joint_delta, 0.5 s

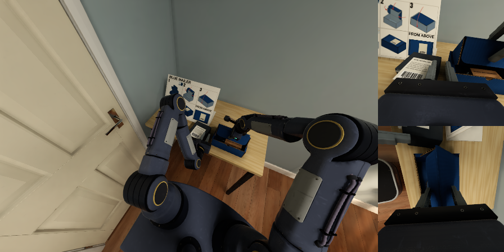R joints -23 50 -4 92 -26 25 128, 558 0 145, 32 20 -93, 95 -1 32, 51. L joints 9 73 9 127 -1 -101 153, 498 140 110, 98 3 -17, 3 -100 3, 22. Torso joints 576. Base. Camera 40 35 784, 55 28 -79, 45 -89 0

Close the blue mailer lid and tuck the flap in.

R292571239645482175637509 L510499501502491500496500 B500500500
